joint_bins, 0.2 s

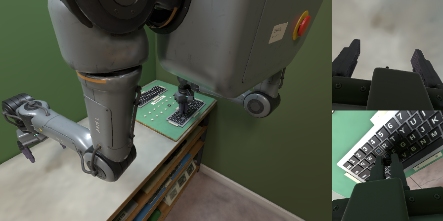R joints -16 0 -1 107 -6 -91 24, 337 -232 50, 0 0 -100, -30 -95 0, 15. L joints 5 2 22 94 1 -100 -23, 433 409 104, 0 0 -100, 0 -100 0, 94. Torso joints 594. Base. Camera -187 342 606, 62 -53 -58, -65 -76 0

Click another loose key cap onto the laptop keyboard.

129 124 138 127 91 127 71 21 128 128 128 128 128 128 128 255 128 128 128 128
